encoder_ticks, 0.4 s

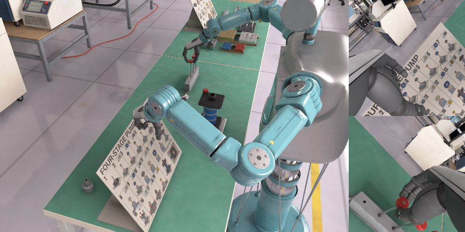R joints 105 64 -119 87 78 -35 28, 571 -405 960, 0 0 -100, 100 9 0, 20, tips 15 30 125, 24 66 125, 7 64 125. L joints 64 70 -37 96 88 -76 2, 506 386 1108, -5 -13 -99, -94 34 0, 44, tips 15 -6 124, 15 -87 125, 6 -44 74. Torso joints 338. Base. Camera 191 1106 1783, 24 -75 -62, -95 -30 0
3243,2772,696,3041,2933,1650,2365,20,15,30,125,24,66,125,7,64,125,2777,2846,1622,3137,3055,1182,2074,44,15,-6,124,15,-87,125,6,-44,74,338,0,0,2048

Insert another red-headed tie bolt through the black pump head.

3246,2773,697,3043,2934,1646,2364,2,16,46,119,23,60,123,6,58,123,2777,2847,1622,3138,3055,1182,2074,44,15,-6,124,15,-87,125,6,-43,74,338,0,0,2048
